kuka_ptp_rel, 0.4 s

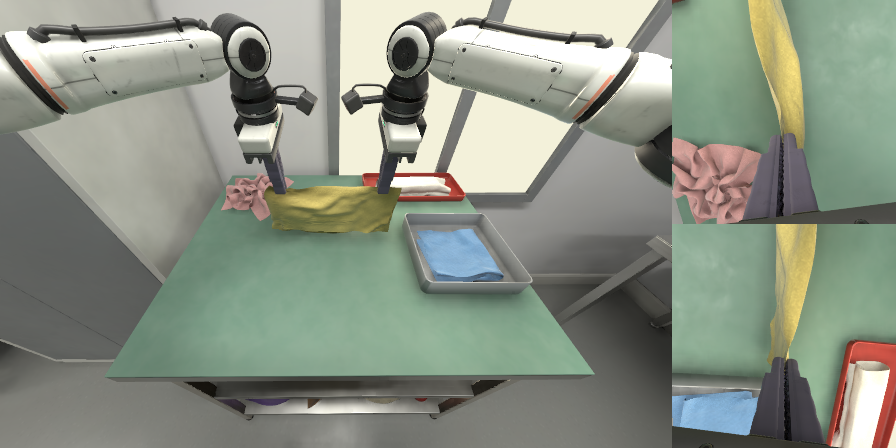R joints 106 21 -93 73 94 -90 -37, 582 -107 171, 20 0 -98, 98 0 20, 2. L joints 110 23 -100 75 99 -86 -39, 582 126 170, 20 0 -98, -98 1 -20, 2. Torso joints 301. Base. Head 0 43. Camera 153 0 455, 73 0 -68, 0 -100 0

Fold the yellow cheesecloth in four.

R: GRIP(4.0)
L: GRIP(4.7)
